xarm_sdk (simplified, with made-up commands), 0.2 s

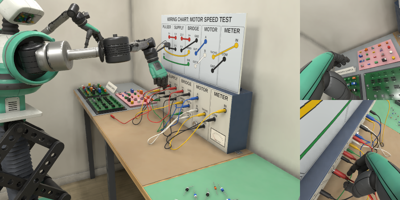R 614 -321 176, 33 25 -91, -25 -90 -34, 7, tips 13 32 124, 15 63 126, 6 45 63, -10 42 56, -22 41 51. L 511 113 353, 0 0 -100, -100 0 0, 96, tips 15 12 123, 21 -106 124, 4 -106 125, -13 -107 122, -28 -104 102. Base. Camera -320 -1164 510, 67 67 -31, 70 -71 -1
right.set_servo_cartesian([613.8, -321.0, 176.1, -159.3, -13.8, -20.8])
right.set_gripper_position(58)
right.move_thumb(13.1, 32.2, 124.4)
right.move_index(15.2, 62.5, 125.7)
right.move_middle(6.5, 44.9, 62.7)
right.move_ring(-10.0, 41.8, 55.8)
right.move_little(-21.7, 41.5, 50.6)
left.set_servo_cartesian([511.4, 112.7, 353.5, -179.9, -0.2, -90.0])
left.set_gripper_position(850)
left.move_thumb(15.1, 12.0, 123.1)
left.move_index(21.1, -105.7, 124.2)
left.move_middle(4.0, -106.2, 125.3)
left.move_ring(-12.5, -106.9, 121.6)
left.move_little(-28.1, -104.4, 102.2)
base.move(0.0, 0.0, 0.0)

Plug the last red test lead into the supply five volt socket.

right.set_servo_cartesian([614.2, -321.0, 175.7, -159.3, -13.7, -20.9])
right.set_gripper_position(51)
right.move_thumb(14.2, 32.4, 124.3)
right.move_index(15.1, 61.5, 125.6)
right.move_middle(6.5, 43.9, 68.8)
right.move_ring(-10.0, 40.8, 61.6)
right.move_little(-21.2, 39.9, 55.3)
left.set_servo_cartesian([511.9, 112.8, 353.2, -179.9, -0.2, -90.0])
